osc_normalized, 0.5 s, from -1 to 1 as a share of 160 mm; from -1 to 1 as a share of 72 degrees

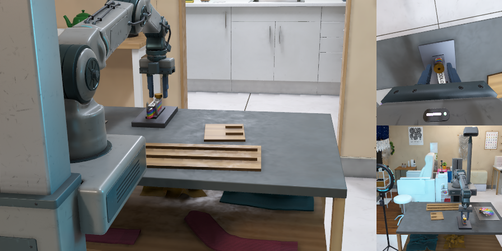R 775 -13 74, -1 -1 -100, -10 -100 1, 38. Base. Camera -912 -427 508, 94 17 -30, 18 -98 -2

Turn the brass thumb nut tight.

[0.003, -0.001, -0.001, 0.000, 0.000, 0.000, 0.72, 0.000, 0.000, 0.000]
